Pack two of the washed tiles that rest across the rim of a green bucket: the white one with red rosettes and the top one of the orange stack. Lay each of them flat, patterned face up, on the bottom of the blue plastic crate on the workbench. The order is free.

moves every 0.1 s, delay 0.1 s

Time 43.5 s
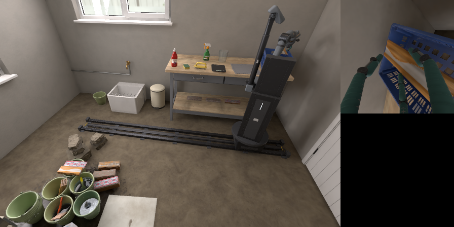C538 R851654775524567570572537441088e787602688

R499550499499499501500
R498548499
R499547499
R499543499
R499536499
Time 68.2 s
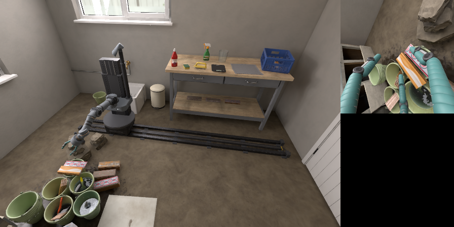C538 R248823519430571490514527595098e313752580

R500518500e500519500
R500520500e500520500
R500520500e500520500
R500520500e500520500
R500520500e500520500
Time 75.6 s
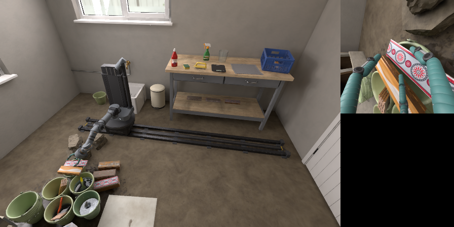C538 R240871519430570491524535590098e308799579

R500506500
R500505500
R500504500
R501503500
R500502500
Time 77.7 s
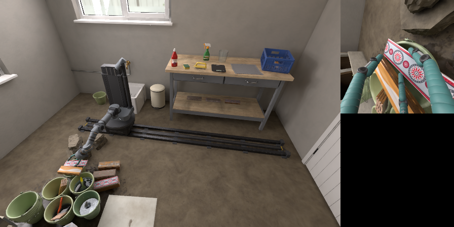C538 R240873519429570491524535590088e308800579

R508462502500490500500e513460516
R512464503500487500500e516462522
R514473504500484500500e514464525
R515482504500483500500
R516488505501483500500
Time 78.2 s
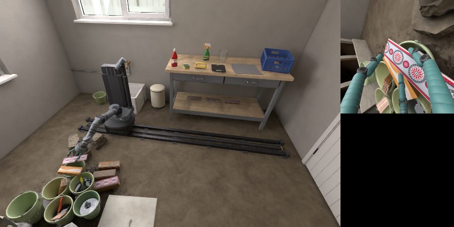C538 R245855520434571475504536593088e314780589

R516492505501483500500
R516494505501482500500
R516497505501482500500
R516498504501482499500
R517500504500482499500
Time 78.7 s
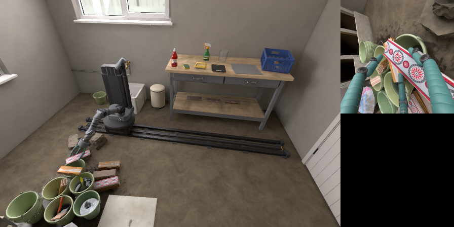C538 R254851522445570454471536589088e317769601

R517500505500482499500
R516498505500482500500
R516495504501482500500
R517489504501482500500
R516483504500482499500
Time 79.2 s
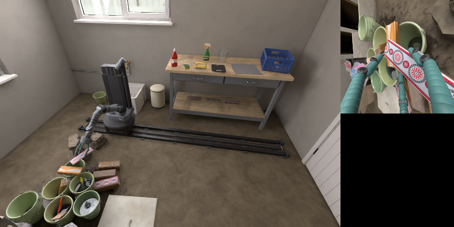C538 R263850525465570438442535574088e315762610

R516475503500482499500
R516467503500482499500
R515458503500483500500
R512452502500485500500
R509449501500488499500
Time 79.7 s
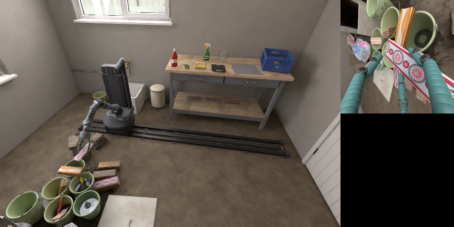C538 R272834527487570430421535550088e310746616

R506448500500490499500
R504447499500492500500e501488516
R502446498499495500500e503492513
R501446497499496500500e502493510
R501446496499497500500
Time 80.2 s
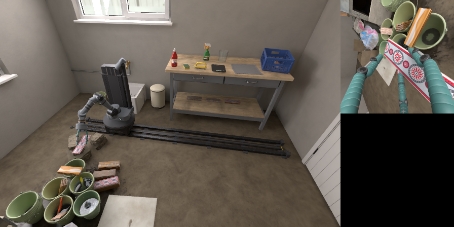C538 R277806527500571430413535535088e309735625

R500446496499498500500
R500446496
R499449496499499500500
R499454496
R499464497
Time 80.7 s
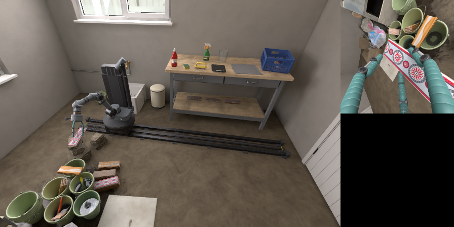C538 R278777526503572430412535532088e307734626

R500474497
R500486498
R500495499
hold
hold
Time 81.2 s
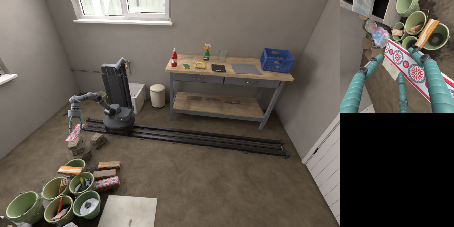C538 R278766525503571430412535531088e304735624

hold
R500497500
R500493500500499500500e500494500
R500488500e500487501
R500483501e501483501
R500480501e501481501
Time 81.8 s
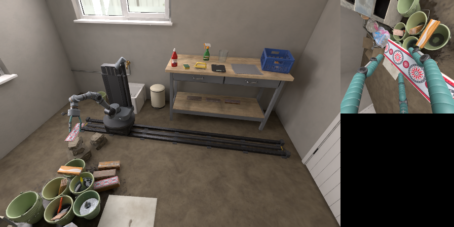C538 R277763525504571429411535530088e304732624

R500476500e500479500
R500472500e498479499
R500474500e499479500
R500476500499500500500e500479501
R500480500e501480501
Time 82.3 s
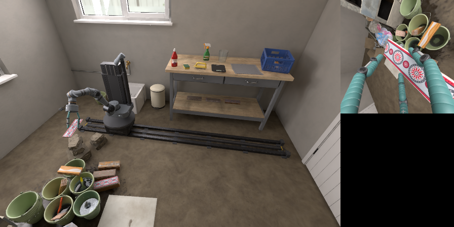C538 R278750525504571430411535530088e303720623

R500480500e500480500
R500480500e500480500
R500479501e500480500
R500480501e500480500
R500479500e499480500
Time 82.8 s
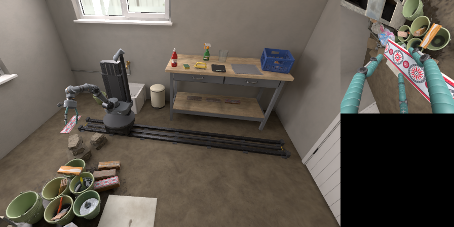C538 R277738525504570429411535530088e303709624

R500479500e499480500
R500480500e500480500
R500480500e500480500
R500481500e501480500
R500480501e500480500
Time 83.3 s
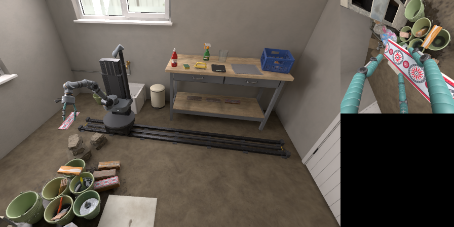C538 R278727525504570429411535530088e303698624

R500480501e500480500
R500480501e500480500
R500479500e499480500
R500479500e499480499
R500480500e500480500
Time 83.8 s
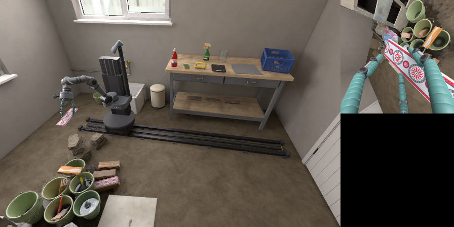C538 R277716525504570429411535530088e303687624

R500480500e500480500
R500480501e500480500
R500482501e501480501
R500486500e503480502
R500492500e502486501
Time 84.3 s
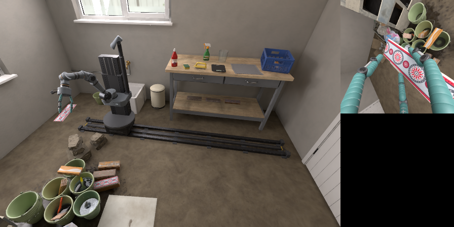C538 R277706525504570429411535530088e303676624

R501496500
hold
hold
hold
hold
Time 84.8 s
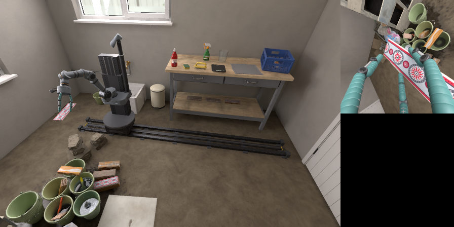C538 R278704525504570429411535530088e304673624

R500498501
R500495501e499496500
R500491500e499491500
R499486500e500486499
R500482501e500482499
R500478501e499480500
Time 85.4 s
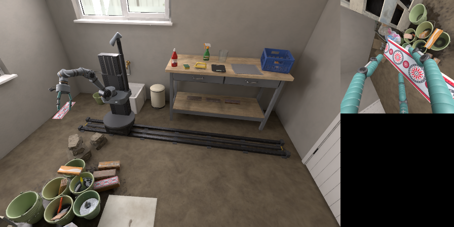C538 R277699525504570429411535530088e304669624

R500474500e498480499
R500474500e498480498
R500477500e499480499
R500479500e500480500
R500479500e500480500
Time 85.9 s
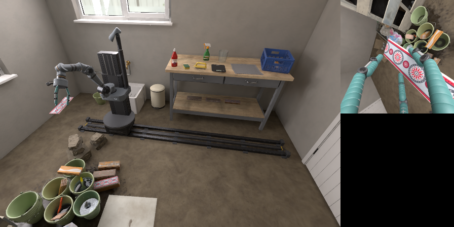C538 R277686525504570429411535530088e303658624

R500479501e500480500
R500480501e500480500
R500481500e500480500
R500479500e500480500
R500479500e500480500
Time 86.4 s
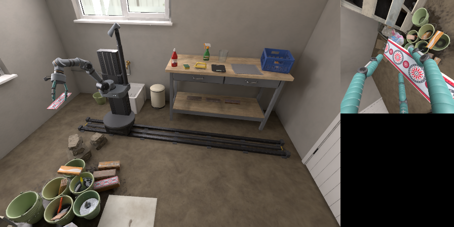C538 R277675525504570429411535530088e303647624

R500479501e500480500
R500480500e500480500
R500479500e500480500
R500479501e499480500
R500480501e500480501
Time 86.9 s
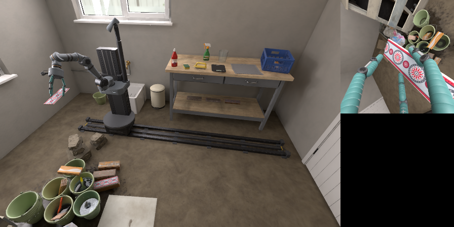C538 R277664525504570429411535530088e303636624

R500480500e500480500
R501480500e500480500
R501479500e500480500
R500479501e500480500
R499481501e500480500
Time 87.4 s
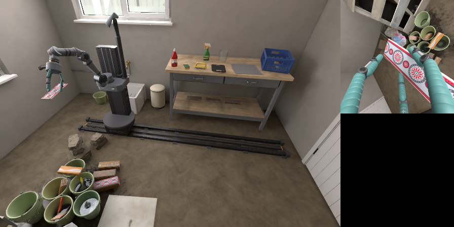C538 R278653525504570429411535530088e303625624

R500481500e500480500
R500480500e500480500
R500482501e501480501
R500486501e502480502
R500491500e502487501
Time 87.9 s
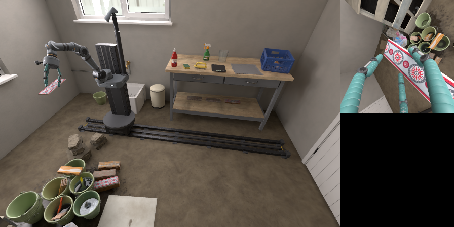C538 R277643525504570429411535530088e303614624

R500496500e501495500
hold
hold
hold
hold
B500502502
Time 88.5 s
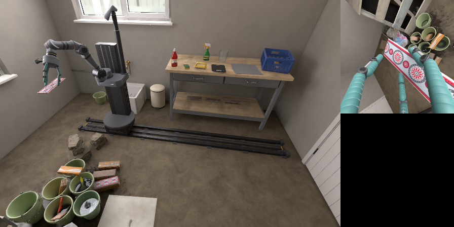C538 R277641525504570429411535530088e304610624

B500505506
B500509511
B500514517
B500518522
B501522526
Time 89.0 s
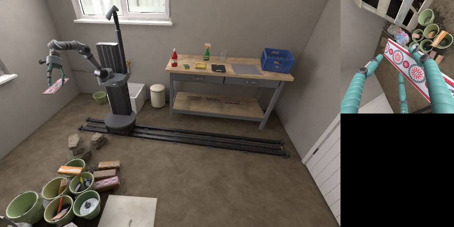C538 R289642523507570429410536526088e310610623

B501526530
B502530534
B504534538
B505539542
B507543546
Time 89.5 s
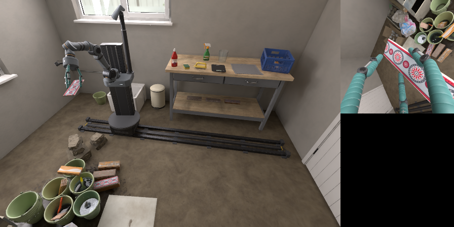C538 R329642517516570431408535515088e335610619

B509547550
B511550553
B515553555
R501499501 B518556557
B521559560
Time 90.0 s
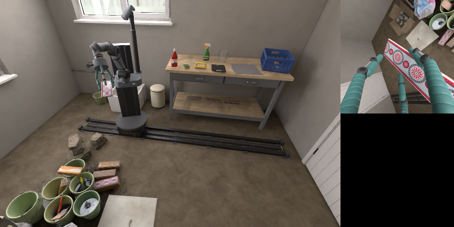C538 R393641513530570435407535496088e377610615

B526560563
B530561565
B533561565
B537561566
B540560566
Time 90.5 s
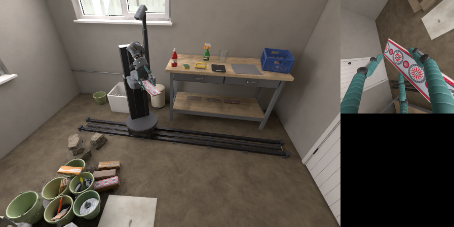C538 R474642518544570445410535473088e432610614

B544558566
B547555566
B549552566
B551548565
B552545564
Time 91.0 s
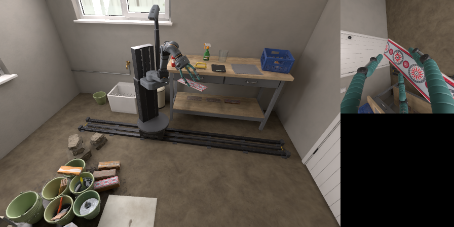C538 R555641534557570458420535451088e490610617

B552541563
B551536561
B550532558
B549528555
B547524553
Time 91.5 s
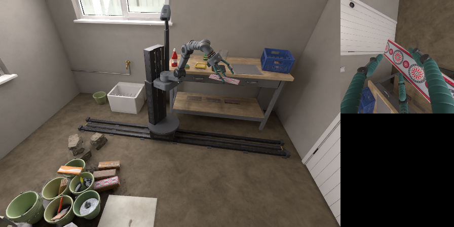C538 R621641558565570472434535434088e539610625

B544520550
B541516546
B538514542
B534512538
B530509534
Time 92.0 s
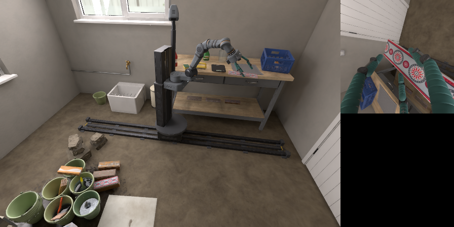C538 R664641581569570485447535423088e573610632

B526506530
B522505526
B518504521
B514502517
B509502512
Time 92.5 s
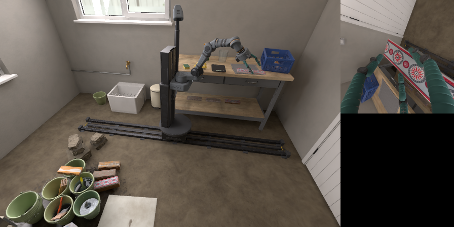C538 R685642595570570492455535418088e591610638

B505501507
B503500503
B503501503
B506501506
B511501512
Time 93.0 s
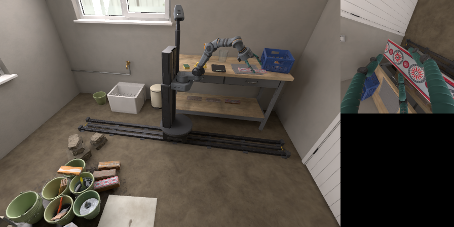C538 R689641599571570494457535417088e595610639

B515502517
B519503522
B523503526
B528502530
B532502534
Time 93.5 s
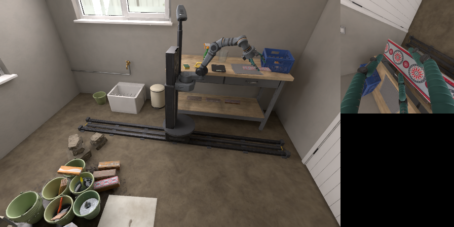C538 R704641611571570499464535414088e606610643

B536502538
B540501542
B545500545
B549498548
B553496551
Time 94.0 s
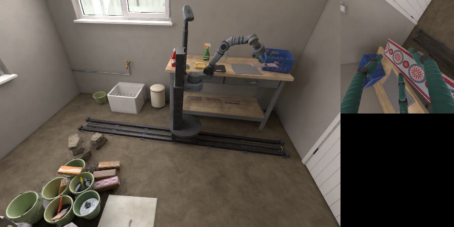C538 R733641635570570510478535409088e629610651

B556493554
B559490557
B562488559
B564484561
B565480562
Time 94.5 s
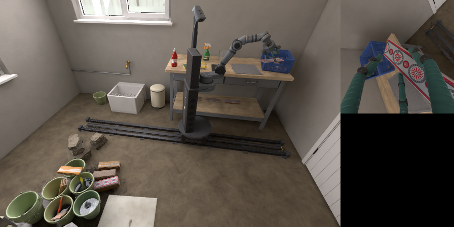C538 R767641669566570525498535406088e661610663

B566477563
B566473564
B565469565
B564466566
B562463565
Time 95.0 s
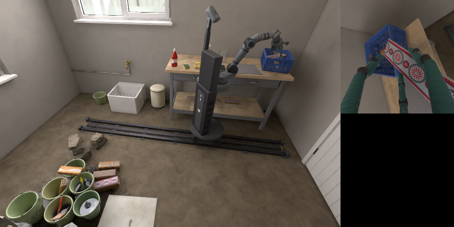C538 R797641706558570541521535409088e696610675

B560460565
B556458564
B552456563
B549456561
B545455560
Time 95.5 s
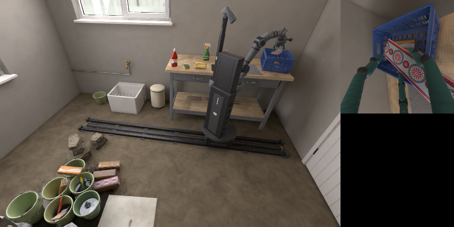C538 R817641740546570554543535417088e726610686

B540455558
B536456556
B532458552
B528460550
B523462547
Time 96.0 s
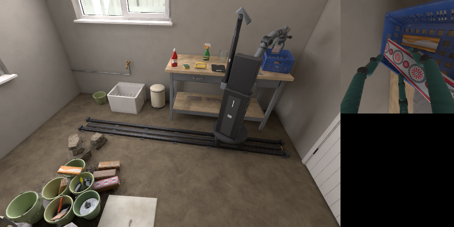C538 R824641766533570563560535428088e748610694

B520464544
B517467540
B515471536
B512474532
B509477528
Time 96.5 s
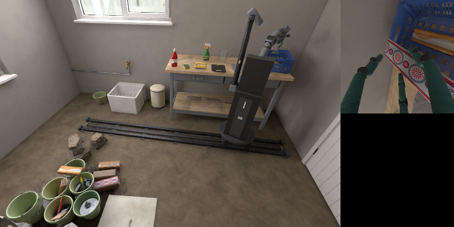C538 R822641781523570567571535439088e760610699

B507481523
B505485519
B504489515
B503492510
B502496505
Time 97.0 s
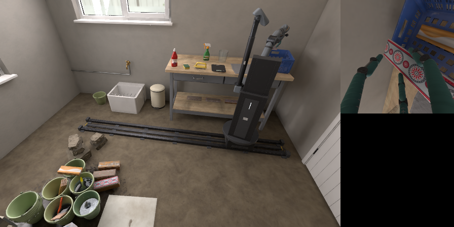C538 R820641787518570569575535445088e764610700

hold
hold
hold
hold
hold
hold
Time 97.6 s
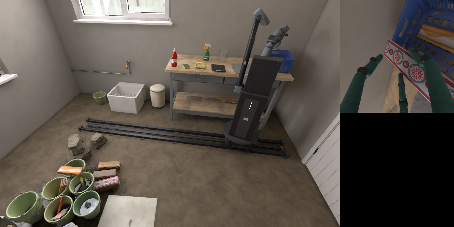C538 R820641787517570569576535445088e765610700

R508509497500501500500
R515522495499503500500
R514535496
R507544497500501500500
R502549498
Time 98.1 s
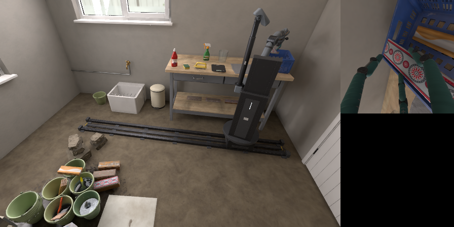C538 R825653786519571568574535443088e765610700

R499550499
R499550499
R499548499
R498543499
R499536498
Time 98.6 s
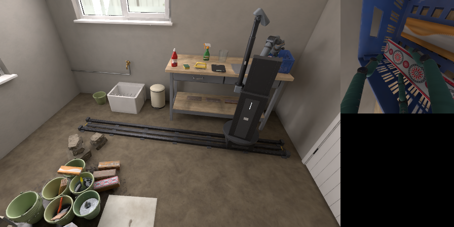C538 R825681786520570569574536443088e765612702

R499528499
R499521499
R499511499
hold
hold
